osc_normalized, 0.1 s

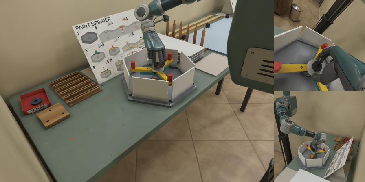R 448 -297 103, 0 3 -100, -85 53 1, 42, tips 14 18 124, 24 75 125, 7 75 125, -10 40 66, -21 39 59. Base. Camera 70 386 529, 47 -64 -60, -82 -56 -5

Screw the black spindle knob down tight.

[-0.001, 0.000, -0.002, -0.004, -0.003, 0.310, 0.13, 0.000, 0.000, 0.000, 0.000, 0.000, 0.000, 0.000, 0.000, 0.000, 0.000, 0.000, 0.000, 0.000, 0.000, 0.000, 0.000, 0.000, 0.000]
